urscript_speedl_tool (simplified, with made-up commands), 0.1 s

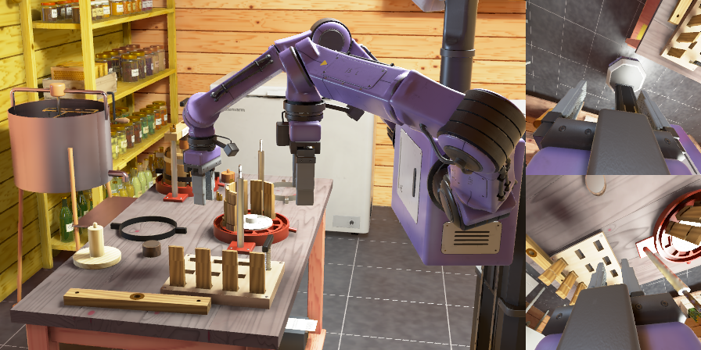R -140 542 1634, 1 100 1, 42 -1 91, 30. L 69 371 1169, 0 100 0, -1 0 100, 94. Base. Camera 712, 0 28 96, 100 0 0

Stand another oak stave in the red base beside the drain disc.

right: speedl(in_tool([-0.026, -0.288, 0.018, 0.03, -0.03, -0.37]), a=5)
right: rq_move(175)
left: speedl(in_tool([0.000, 0.000, 0.000, 0.00, 0.00, 0.00]), a=5)
left: rq_move(0)
set_base([0.000, 0.000, 0.00])
